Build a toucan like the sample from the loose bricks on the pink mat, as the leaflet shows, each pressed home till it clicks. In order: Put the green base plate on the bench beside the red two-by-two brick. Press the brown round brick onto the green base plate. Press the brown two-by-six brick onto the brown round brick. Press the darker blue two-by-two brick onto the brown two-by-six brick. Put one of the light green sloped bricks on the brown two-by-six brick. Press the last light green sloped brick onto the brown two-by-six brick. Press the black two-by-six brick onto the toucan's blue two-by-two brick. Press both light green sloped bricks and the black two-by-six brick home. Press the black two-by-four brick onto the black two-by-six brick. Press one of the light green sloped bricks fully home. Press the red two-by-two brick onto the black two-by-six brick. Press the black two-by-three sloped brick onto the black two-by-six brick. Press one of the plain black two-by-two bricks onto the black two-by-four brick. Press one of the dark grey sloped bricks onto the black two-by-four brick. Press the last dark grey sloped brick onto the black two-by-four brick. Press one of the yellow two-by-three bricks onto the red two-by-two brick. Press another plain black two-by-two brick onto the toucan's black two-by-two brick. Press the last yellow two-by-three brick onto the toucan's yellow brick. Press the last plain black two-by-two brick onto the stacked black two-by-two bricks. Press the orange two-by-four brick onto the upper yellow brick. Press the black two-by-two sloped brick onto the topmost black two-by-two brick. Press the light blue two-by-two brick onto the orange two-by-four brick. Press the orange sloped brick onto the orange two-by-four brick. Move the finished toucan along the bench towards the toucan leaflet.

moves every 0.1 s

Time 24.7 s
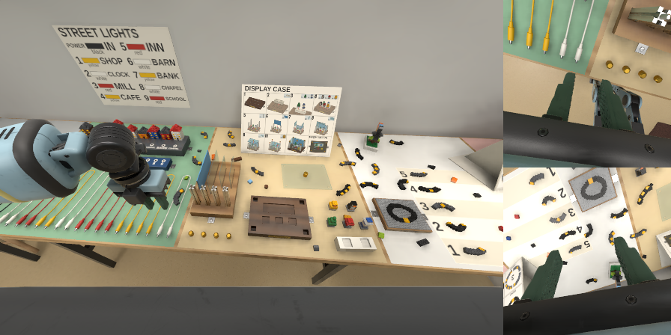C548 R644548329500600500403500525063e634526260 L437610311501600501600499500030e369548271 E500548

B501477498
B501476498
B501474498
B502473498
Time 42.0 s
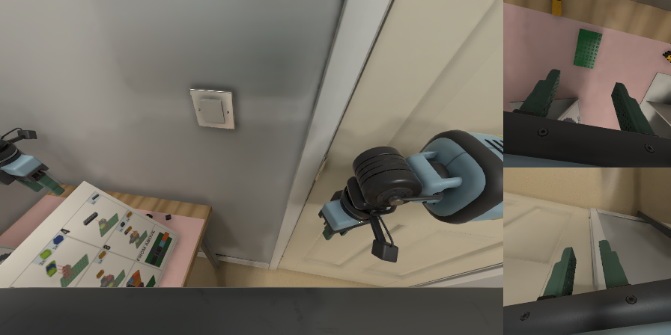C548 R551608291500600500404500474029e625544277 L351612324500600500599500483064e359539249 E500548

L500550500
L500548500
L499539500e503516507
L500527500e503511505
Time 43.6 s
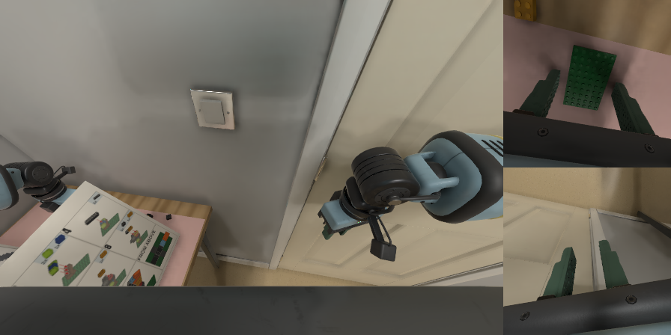C548 R551608291500600500404500474029e625545277 L351647324500600500599500484064e363552259 E500548

L500506500
hold
hold
L500501500
L500503500
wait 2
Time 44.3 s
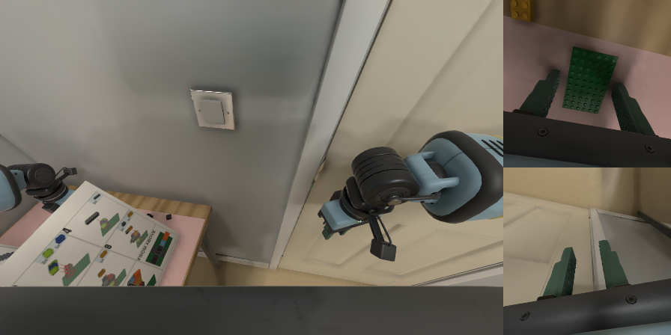C548 R551608291500600500404500474029e625545277 L351648325500600500599500484064e363553260 E500548

L500501500
L500500500500500500460
L500500500500500500460
L500500500500500500460
L500500500500500500460
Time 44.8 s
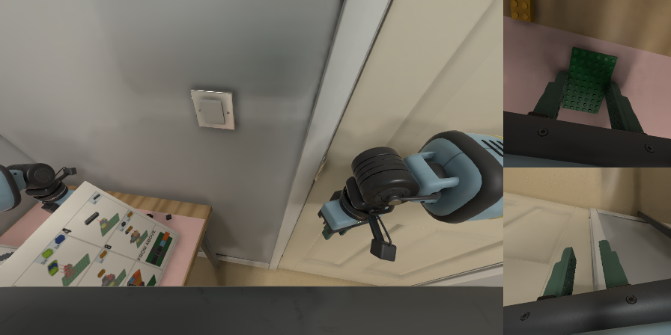C548 R551608291500600500404500474029e625545277 L351648325500600500599500484047e363553259 E500548

L500498500500500500490
L500485500500500500490
L500471500500500500490
L500458499
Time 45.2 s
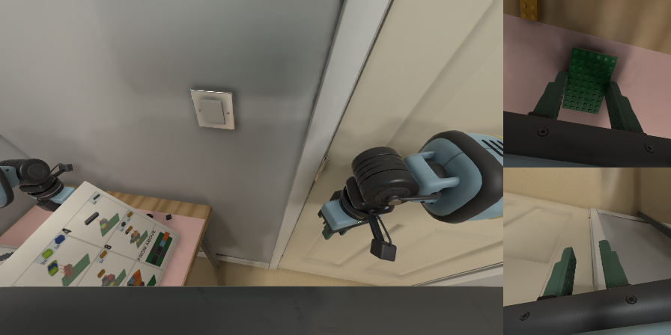C548 R551608291500600500404500474029e625545277 L351644325500600501599500484046e362551257 E500548

L500451499e492481485
L501448500
L502449499
L502448498
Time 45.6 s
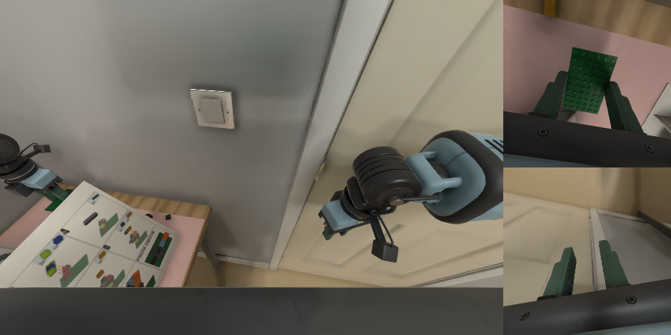C548 R551608291500600500404500474029e625544277 L351619324500600501599500484046e359543249 E500548

L504449497
L505449497
L505449496e498488493
L506449495
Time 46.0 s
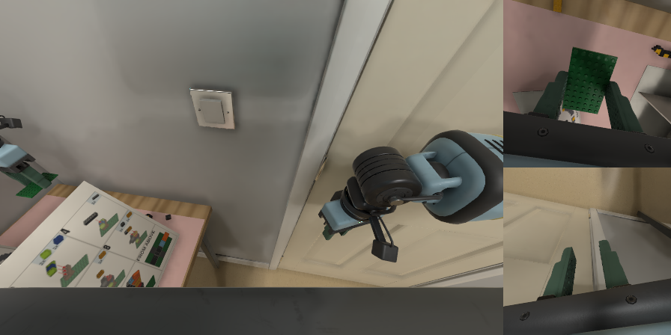C548 R551608291500600500404500474029e625544277 L353600322500600501599500484046e357539244 E500548

L507449495
L507450495
L507452495
L506461496
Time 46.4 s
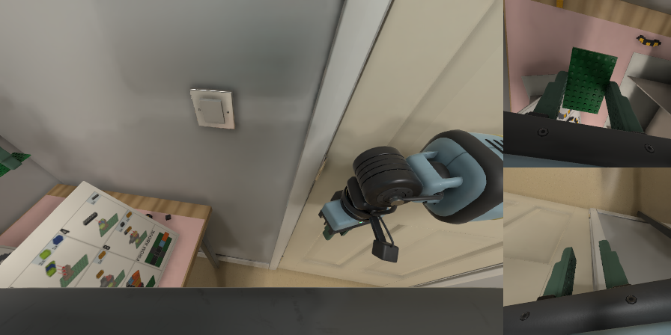C548 R551607291500600500404500474029e625544277 L356575320500600501599500484046e357535243 E500548

L504473497
L502487498
L501496500
L500500500
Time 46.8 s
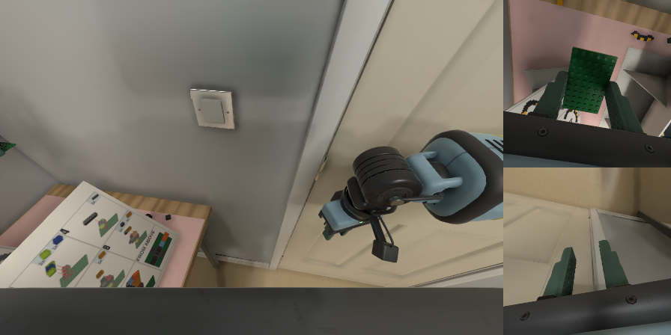C548 R551608291500600500404500474029e625544277 L357567319500600500599500484046e358533244 E500548

hold
hold
hold
B496500505
B485502518
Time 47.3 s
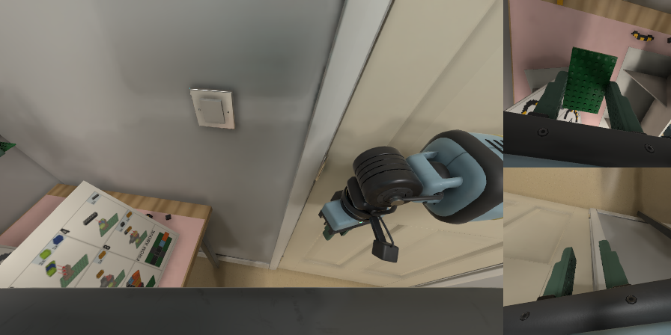C548 R551608291500600500404500474029e625544276 L357567319500600500599500484046e358533243 E500548

B471503536
B458503551
B452504559
B452504559
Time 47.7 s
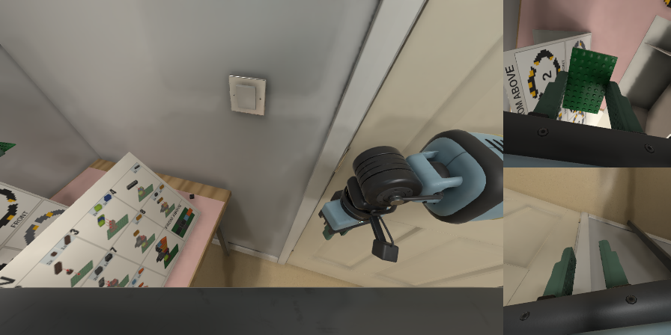C548 R551607291500600500404500474029e626544277 L357568319500600500599500484046e358533244 E500548

B458503551
B470502537
B485501519
B493502511
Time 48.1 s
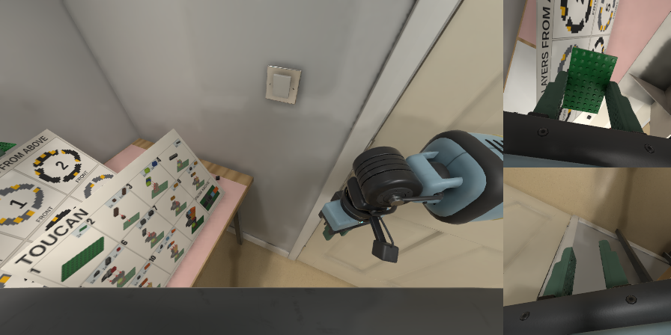C548 R551607291501600501403501474029e626544278 L357567319500600501599500484046e358533245 E500548

B488506520
B476511538
B465515553
B459518561
